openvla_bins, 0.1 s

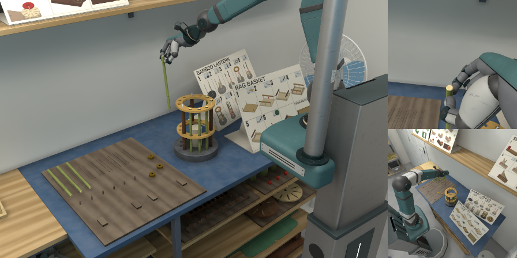R -112 -241 1462, -50 84 21, -38 -43 82, 0, tips 18 36 106, 20 55 108, 7 45 62. Base. Camera 1764, -2 -88 -48

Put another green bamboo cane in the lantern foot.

134 121 132 127 132 132 0 128 128 128 128 128 128 128 128 128 128 128 128
